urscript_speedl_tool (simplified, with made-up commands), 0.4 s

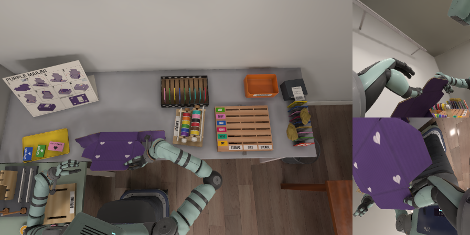R -248 1126 81, -97 -10 -24, 1 91 -41, 0, tips 15 34 104, 19 44 105, 4 43 105. L -479 1118 70, 98 17 10, -10 88 -46, 36, tips 12 -15 104, 18 -63 105, 4 -64 105. Base. Camera 2206, -1 96 27, 100 1 0

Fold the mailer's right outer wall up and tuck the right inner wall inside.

right: speedl(in_tool([0.000, 0.000, 0.000, 0.00, 0.00, 0.00]), a=5)
right: rq_move(255)
right: set_thumb([0.000, 0.000, 0.000])
right: set_index([0.000, 0.000, 0.000])
right: set_middle([0.000, 0.000, 0.000])
left: speedl(in_tool([0.005, -0.006, 0.104, -0.08, 0.05, -0.25]), a=5)
left: rq_move(161)
left: set_thumb([0.000, -0.005, 0.000])
left: set_index([0.000, 0.008, 0.000])
left: set_middle([0.000, 0.008, 0.000])
set_base([0.000, 0.000, 0.000])
